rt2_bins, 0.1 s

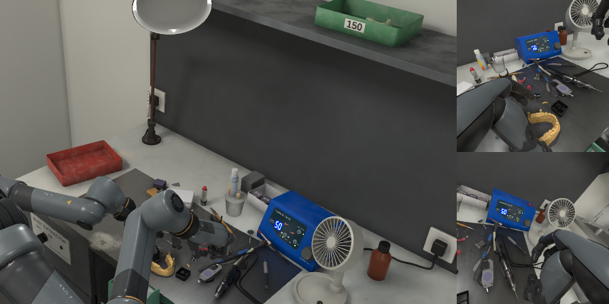R 511 -366 144, 14 4 -99, 79 -61 9, 8, tips 17 30 108, 25 63 109, 6 44 75, -13 40 67. L 509 -192 50, -10 -47 -88, -98 21 0, 86, tips 17 5 123, 28 -98 125, 6 -98 125, -13 -40 67. Camera -270 -986 1044, 68 52 -52, 64 -77 7

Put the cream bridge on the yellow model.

0 128 128 128 128 128 128 235 128 128 128 128 128 128 128 128 128 128 128 128 128 128 122 128 128 128 26 128 128 128 128 128 128 128 128 128 128 128 128
